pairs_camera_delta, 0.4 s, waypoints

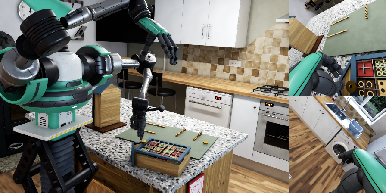R 44 -123 894, -5 97 23, 89 15 -43, 96, tips 15 -12 123, 21 106 124, 4 106 125, -13 107 122, -28 104 102. L -20 195 1341, -5 97 24, 5 24 -97, 13, tips 16 -32 125, 24 -60 125, 6 -60 125, -10 -40 66, -21 -39 60. Base. Camera 608, 5 -97 -23

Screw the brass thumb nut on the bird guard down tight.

R: position x=+0 y=+0 z=+0 rotation rx=+0.0 ry=+0.0 rz=-0.1 | L: position x=+17 y=+8 z=-26 rotation rx=+0.9 ry=-25.5 rz=-6.5 grip=+18 thumb thumb_x=-1 thumb_y=+8 thumb_z=-1 index index_x=+0 index_y=-10 index_z=+0 middle middle_x=+0 middle_y=-9 middle_z=+0 ring ring_x=+0 ring_y=+0 ring_z=+0 little little_x=+0 little_y=+0 little_z=+0 | base forward=+0 left=+0 turn_left=+0.0
